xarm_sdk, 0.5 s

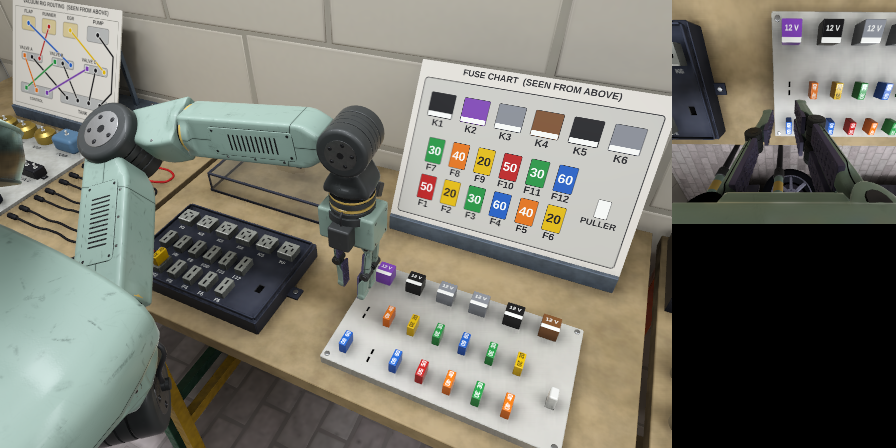R 553 -157 99, -1 0 -100, 2 -100 0, 26. Base. Camera 80 -411 675, 65 39 -65, 47 -88 -5
arm.set_servo_cartesian([552.8, -157.2, 98.6, -179.7, 0.4, 1.0])
arm.set_gripper_position(185)
base.move(0.0, 0.0, 0.0)

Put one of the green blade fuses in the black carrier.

arm.set_servo_cartesian([571.6, -272.3, 81.4, -180.1, 0.1, 0.9])
